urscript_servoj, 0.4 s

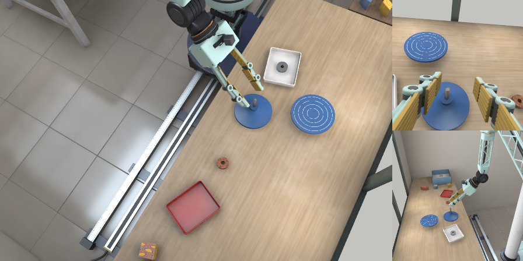R joints -17 41 134 113 45 5, 598 399 157, 13 72 -69, 99 -16 2, 64. Torso joints 165. Camera 1079 569 1139, -27 -24 -93, -51 86 -8
servoj([-0.2911, 0.7157, 2.3371, 1.9652, 0.7772, 0.0815])
rq_move(162)
set_torso([0.165])

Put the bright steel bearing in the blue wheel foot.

servoj([-0.3013, 0.6999, 2.4389, 1.8212, 0.8122, -0.0049])
